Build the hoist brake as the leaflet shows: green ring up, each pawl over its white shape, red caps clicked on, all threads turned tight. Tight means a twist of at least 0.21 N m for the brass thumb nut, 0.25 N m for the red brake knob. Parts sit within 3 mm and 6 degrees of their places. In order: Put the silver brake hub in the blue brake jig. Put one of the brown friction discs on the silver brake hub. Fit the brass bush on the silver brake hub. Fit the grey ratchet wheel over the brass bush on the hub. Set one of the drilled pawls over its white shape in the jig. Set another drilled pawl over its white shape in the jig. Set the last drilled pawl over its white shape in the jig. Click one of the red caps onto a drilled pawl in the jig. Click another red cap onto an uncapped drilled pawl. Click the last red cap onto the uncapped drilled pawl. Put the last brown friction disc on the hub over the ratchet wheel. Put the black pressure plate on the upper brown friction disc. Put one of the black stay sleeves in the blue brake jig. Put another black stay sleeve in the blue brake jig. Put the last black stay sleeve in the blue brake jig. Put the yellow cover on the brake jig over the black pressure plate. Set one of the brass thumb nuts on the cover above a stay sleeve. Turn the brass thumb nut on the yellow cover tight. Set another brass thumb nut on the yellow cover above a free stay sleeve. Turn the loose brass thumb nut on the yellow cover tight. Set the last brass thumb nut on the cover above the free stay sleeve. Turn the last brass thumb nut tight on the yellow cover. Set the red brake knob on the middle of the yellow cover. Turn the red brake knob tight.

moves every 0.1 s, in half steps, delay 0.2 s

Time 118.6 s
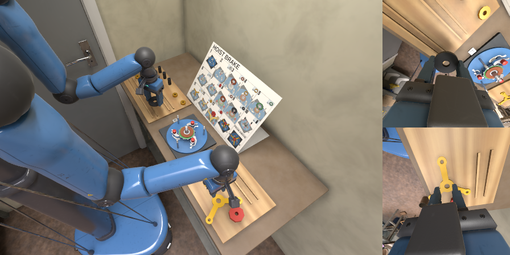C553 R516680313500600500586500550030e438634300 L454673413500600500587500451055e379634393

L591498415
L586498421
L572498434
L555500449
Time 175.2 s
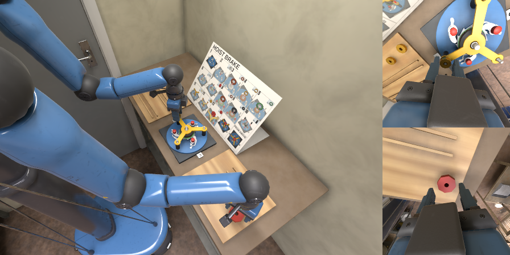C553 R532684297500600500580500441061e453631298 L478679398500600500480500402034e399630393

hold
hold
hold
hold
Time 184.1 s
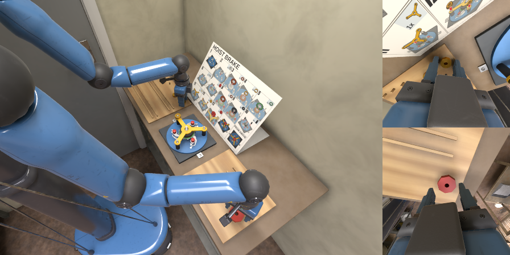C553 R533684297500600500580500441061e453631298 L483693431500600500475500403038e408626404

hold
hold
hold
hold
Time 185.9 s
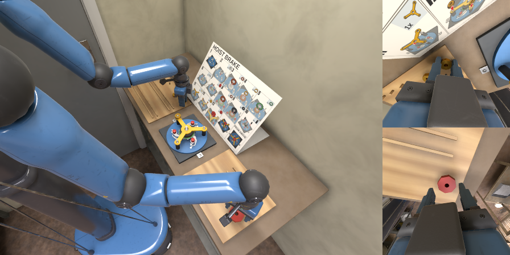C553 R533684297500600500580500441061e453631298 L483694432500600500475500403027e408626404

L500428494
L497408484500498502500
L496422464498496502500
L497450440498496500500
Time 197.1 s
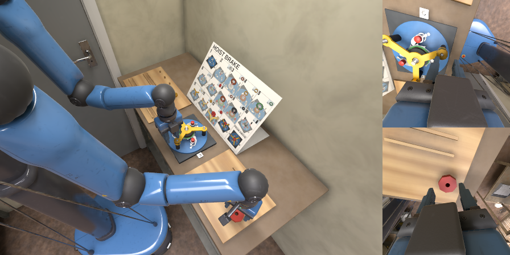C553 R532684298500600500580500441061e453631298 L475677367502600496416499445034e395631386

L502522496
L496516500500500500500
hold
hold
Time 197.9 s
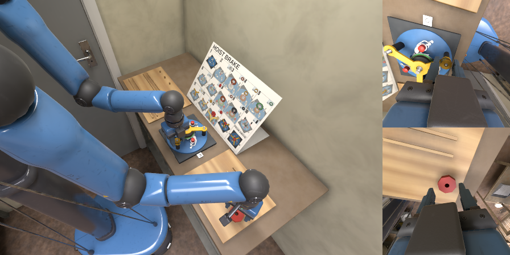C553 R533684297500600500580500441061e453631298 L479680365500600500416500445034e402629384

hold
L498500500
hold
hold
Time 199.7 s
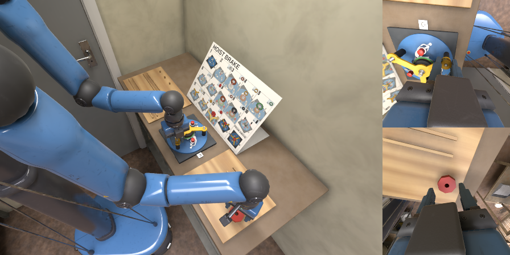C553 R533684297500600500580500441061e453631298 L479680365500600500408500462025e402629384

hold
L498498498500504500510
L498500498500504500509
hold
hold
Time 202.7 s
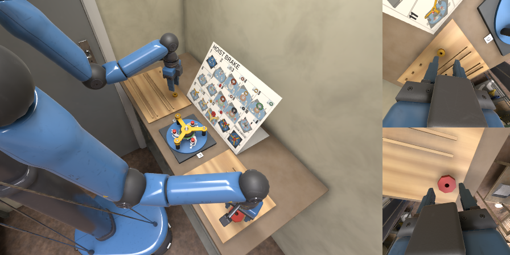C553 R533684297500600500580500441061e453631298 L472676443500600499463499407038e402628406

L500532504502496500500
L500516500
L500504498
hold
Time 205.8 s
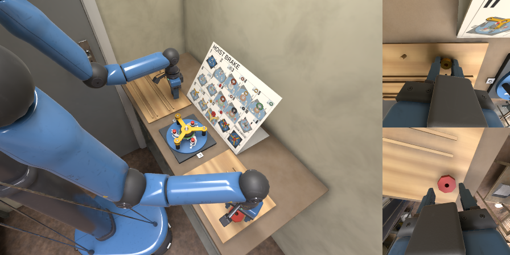C553 R533684297500600500580500441061e453631298 L472694445500600500534500406026e402628407

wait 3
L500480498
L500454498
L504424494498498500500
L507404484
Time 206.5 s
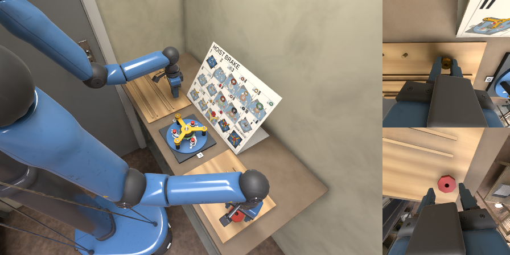C553 R533684297500600500580500441061e453631298 L472691445500600500534500406025e402628407

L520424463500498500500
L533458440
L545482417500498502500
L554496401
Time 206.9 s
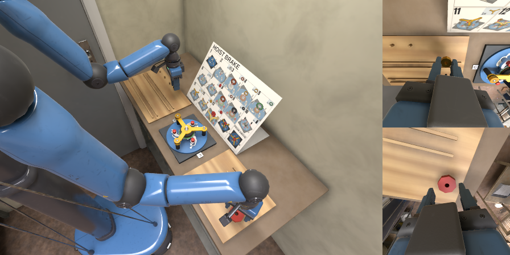C553 R532684297500600500580500441061e453631298 L475674439501600500535500406026e403628406

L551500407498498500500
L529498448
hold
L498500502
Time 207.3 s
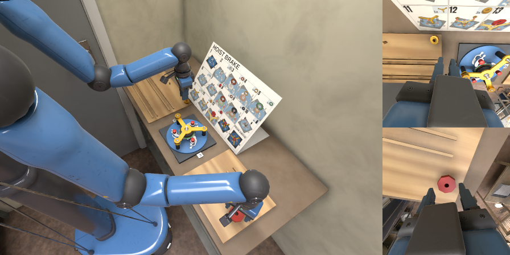C553 R533684297500600500580500441061e453631298 L486673420500600500537500407017e409626401

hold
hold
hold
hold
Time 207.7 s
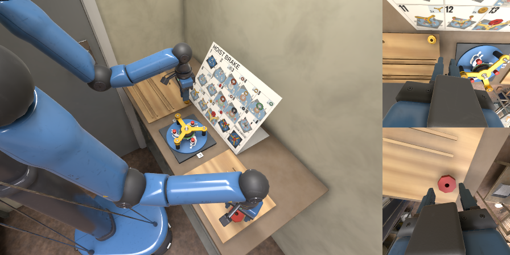C553 R532684297500600500580500441061e453631298 L486673420500600500537500407017e409626401

L500508508506496492522
L499518518513492481500
L498532532520486467500
L498540542525480452500
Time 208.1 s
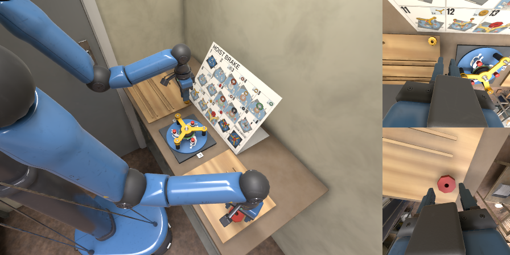C553 R533684297500600500580500441061e453631298 L486674421504600503539501408017e408627400

L497540544527480450500
L496534540523484455500
L500524528516488465500
L499514516509494479500
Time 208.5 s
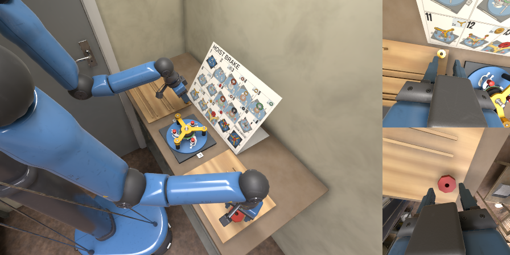C553 R532684297500600500580500441061e453631298 L486683430534591523551502414039e391632396

L500506508505498490500
L502504504
L504510502
L508516506
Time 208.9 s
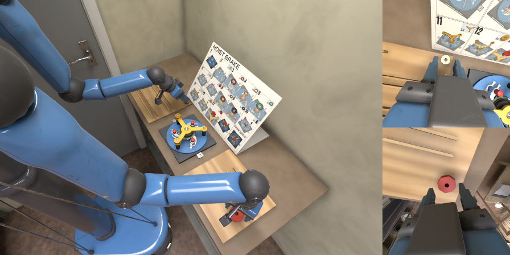C553 R533684297500600500580500441061e453631298 L486685433546584530555500417039e382634394

L513522509
L513524509
L512522507
L508518506
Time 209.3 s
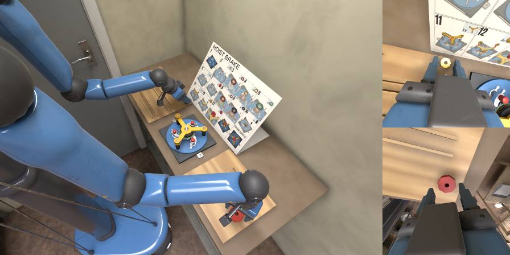C553 R532684297500600500580500441061e453631298 L488689435546584530555500417039e384633394

L504508504
hold
L500500500
hold
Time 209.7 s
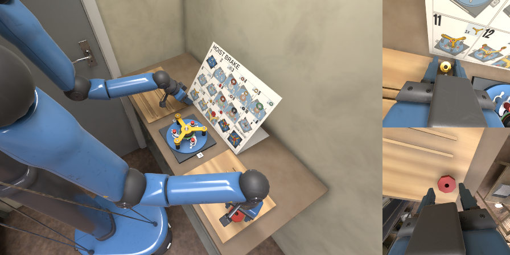C553 R533684297500600500580500441061e453631298 L489693436545584530555500417039e387633395

L500500500500500500481
hold
hold
hold
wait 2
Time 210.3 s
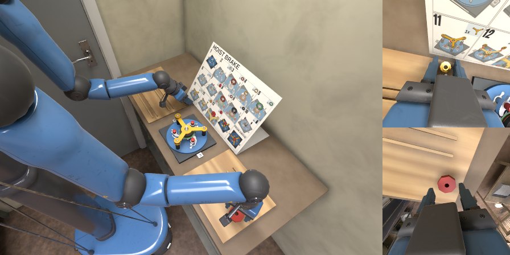C553 R533684297500600500580500441061e453631298 L489693436545584530555500417034e387633395

hold
L500498500500500500493
L500498500500500500504
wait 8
L500494498
L500488498
L500486500
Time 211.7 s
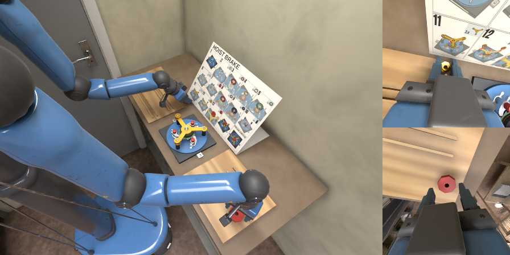C553 R533684297500600500580500441061e453631298 L490692436545584530555500417025e387633395

L500484500
L498474500
L498462500496498500500
L500458498478486495500
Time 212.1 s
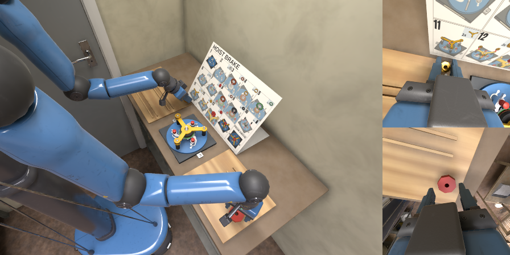C553 R533684297500600500580500441061e453631298 L490689436545584530555500417025e387633395

L502460494459474490500
L500464492445468489500
L495466490437464492500
L489466489436462496500
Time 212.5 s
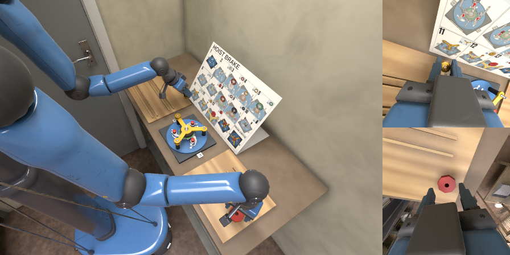C553 R533684297500600500580500441061e453631298 L490680435546587518565480427025e387633396

L483470489436462500500
L475480487436462502500
L471490486436464506500
L469502486434466510500
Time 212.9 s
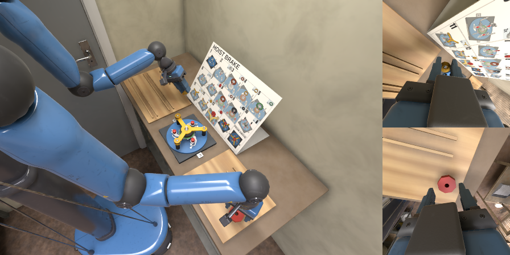C553 R533684297500600500580500441061e453631298 L487674432548587488581451467025e389632400

L473510488435466514500
L479520489437466518500
L487526489437468522500
L493528490437472524500
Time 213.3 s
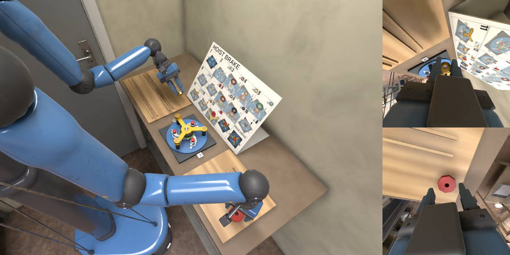C553 R532684297500600500580500441061e453631298 L480675429548577459587454516025e389632403

L498528492437474526500
L498534494447478525500
L498538496461484520500
L498536498479492511500
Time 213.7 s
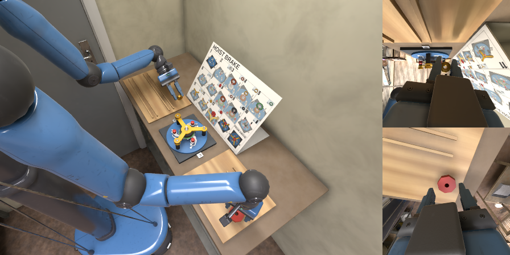C553 R533684297500600500580500441061e453631298 L479681427547561436586487550025e394630410

L500530498
L500522500500500500500
L498516500
L498514500
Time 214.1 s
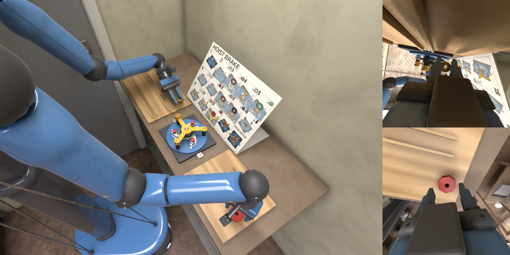C553 R533684297500600500580500441061e453631298 L479689427546554430583500555025e399627416

L500512500
L500506500
hold
hold
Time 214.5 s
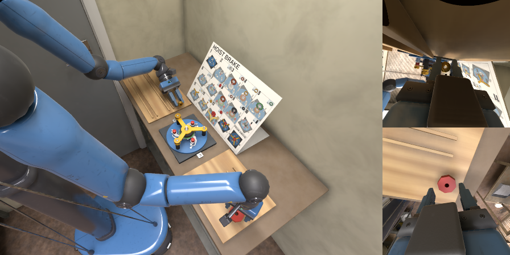C553 R533684297500600500580500441061e453631298 L479692427546554430583500555025e400626417

L500500498500500500510
hold
hold
hold
hold
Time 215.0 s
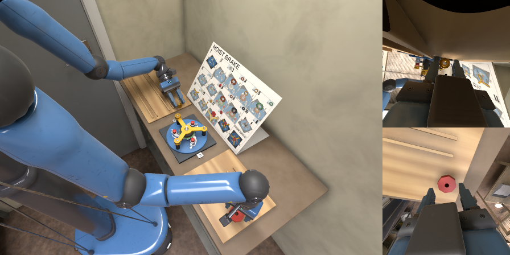C553 R533684297500600500580500441061e453631298 L479692427546555430583500555035e400626417

hold
L491490513
L483482523
L482480527
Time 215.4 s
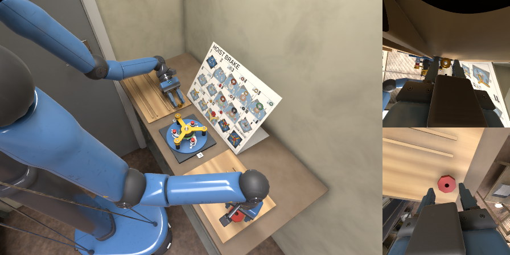C553 R533684297500600500580500441061e453631298 L479691427546554430583500555035e400626417

L485480523
L493476512502500502500
L496472502508500506500
L498474500527500516500
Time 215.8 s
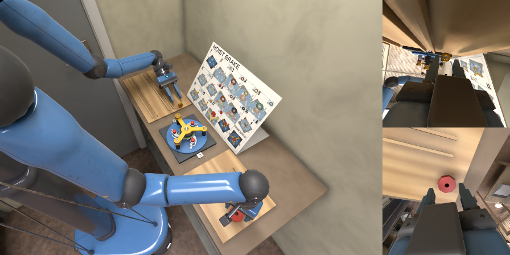C553 R532684297500600500580500441061e453631298 L475687433546555430583500555035e398626418

L498478502544500530500
L502480500550500533500
L504482496552500535500
L506488492552500535500
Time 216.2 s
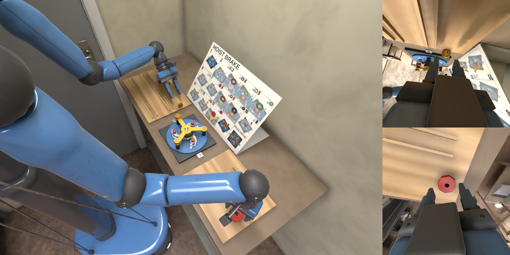C553 R533684297500600500580500441061e453631298 L475682433536577446583500555035e395629412

L507494488552500535500
L509500485552500535500
L511500485548500531500
L513500483529502518500
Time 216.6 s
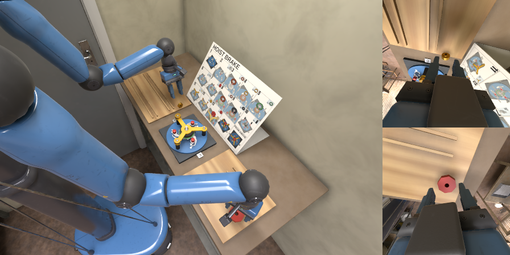C553 R533684297500600500580500441061e453631298 L476679431511598482583500556035e398630405

L511500481
L505500488
hold
L500500500500500500500
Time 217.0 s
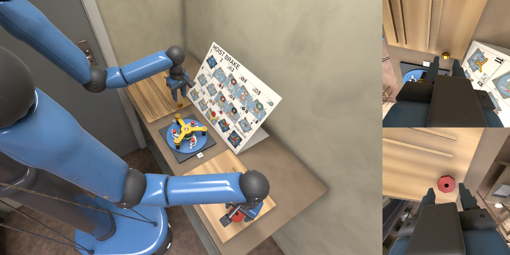C553 R533684297500600500580500441061e453631298 L479680427500600500583500555035e403628402

hold
L500500500
hold
hold
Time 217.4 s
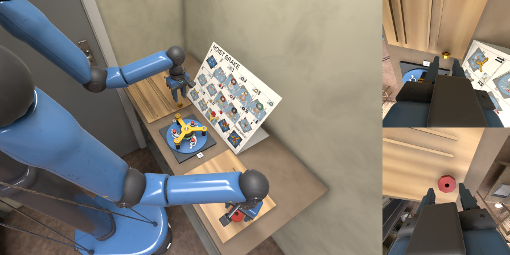C553 R532684297500600500580500441061e453631298 L479680427500600500583500555035e404628401

hold
L502506496511496509503
L507514490523494519500
L515520483538492528500
L517522479546490533500
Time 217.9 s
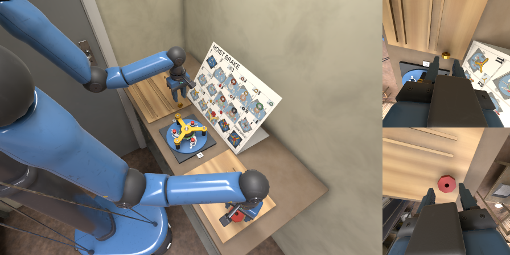C553 R532684297500600500580500441061e453631298 L479680427497600503583501556035e405628401

L513516483540492526500
L507508490525494515500
L502502496510498505500
L498502500502500502500
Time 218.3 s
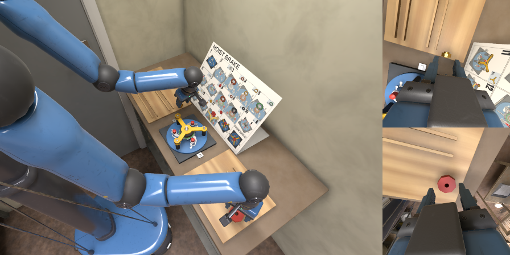C553 R533684297500600500580500441061e453631298 L482685423475592531579501562038e418622396

L494510504
L494518508
L493524510
L491528511
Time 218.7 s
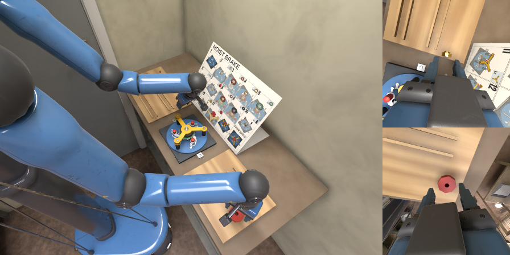C553 R532684297500600500580500441061e453631298 L482686423471589535578500563038e421621395

L492524508
L492518506
L494510504
hold
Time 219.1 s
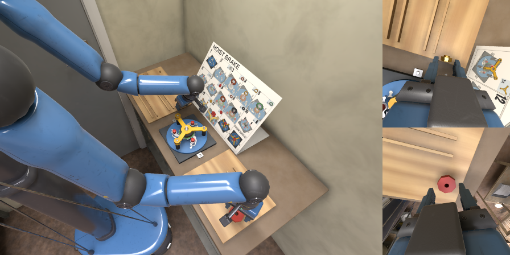C553 R533684297500600500580500441061e453631298 L481692425471589535578500563038e420621396

hold
hold
L502500500500500500482
hold
L500498500
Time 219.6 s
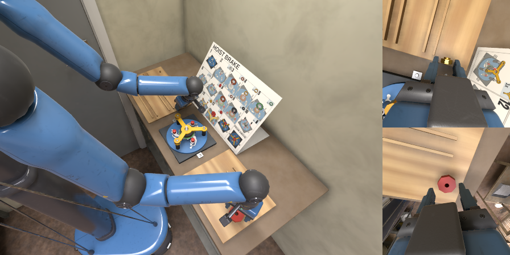C553 R533684297500600500580500441061e453631298 L480693425472589535578500563038e420621396

hold
hold
hold
L500500500500500500493
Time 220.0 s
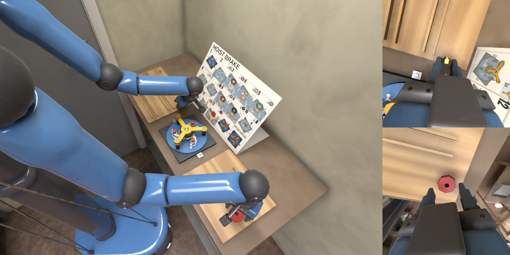C553 R533684297500600500580500441061e453631298 L480693425471589535578500563025e420621396

L500500500500500500504
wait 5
L500492500
L500486500
L498486500
L498484500
L500472500
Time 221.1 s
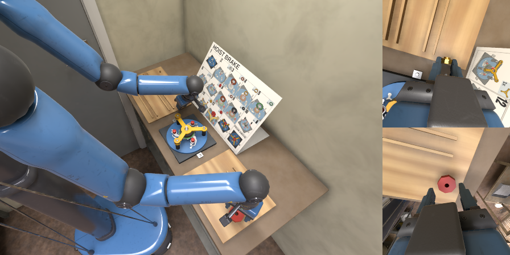C553 R533684297500600500580500441061e453631298 L480692425472589535578500563025e419621396

L502460498498500498500
L504454496481500483500
L506454494460500468500
L502456496450500461500
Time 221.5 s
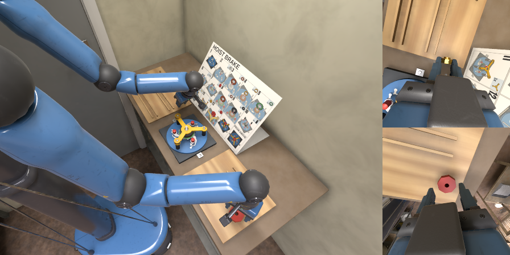C553 R533684297500600500580500441061e453631298 L480686425472590534578500562025e418622396

L498460500446500459500
L492470508443500457500
L489482517445500457500
L487500517445500457500
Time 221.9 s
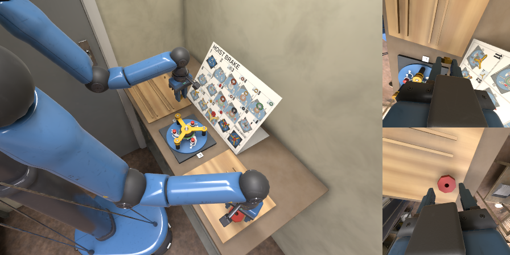C553 R533684297500600500580500441061e453631298 L481676424500600500578500562025e405628401

L491516513443500455500
L496526504443500455500
L502532498445500457500
L506536496454498463500
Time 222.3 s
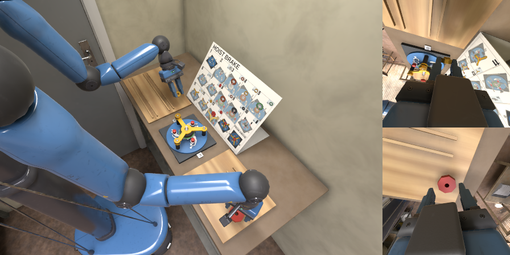C553 R533684297500600500580500441061e453631298 L478676428532586459578500562025e394630406

L506540496462498470500
L502538496479500483500
L500532498494500494500
L500524498
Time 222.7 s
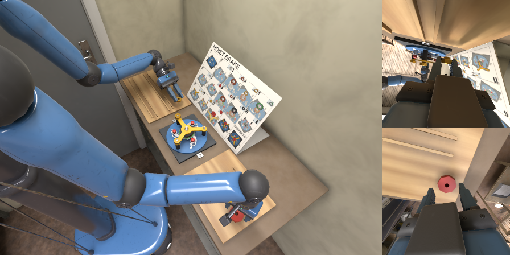C553 R533684297500600500580500441061e453631298 L479684427553553434578501562025e394629412

L498516498
L498512498
L500510500
L500506500
